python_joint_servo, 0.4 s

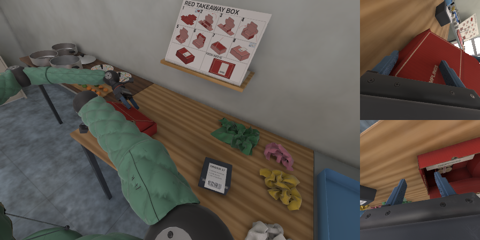R joints 125 41 -108 130 -94 76 91, 635 -88 951, 45 0 -89, 4 100 2, 65. L joints 88 48 -85 100 135 -49 -11, 804 72 900, -1 -87 -49, -71 -34 62, 95. Torso joints 441. Base. Camera 394 -572 1475, 60 45 -66, 66 -75 8
right.servo_j([2.173, 0.716, -1.884, 2.265, -1.643, 1.333, 1.589])
right.gripper.move(0.065)
left.servo_j([1.536, 0.840, -1.489, 1.742, 2.356, -0.863, -0.183])
left.gripper.move(0.095)
torso.move(0.441)
base.move(0.000, 0.000, 0.000)

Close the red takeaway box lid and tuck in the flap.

right.servo_j([2.117, 0.607, -1.749, 2.007, -1.005, 1.526, 1.367])
right.gripper.move(0.093)
left.servo_j([1.536, 0.840, -1.490, 1.743, 2.353, -0.863, -0.185])
base.move(0.000, 0.000, -0.001)
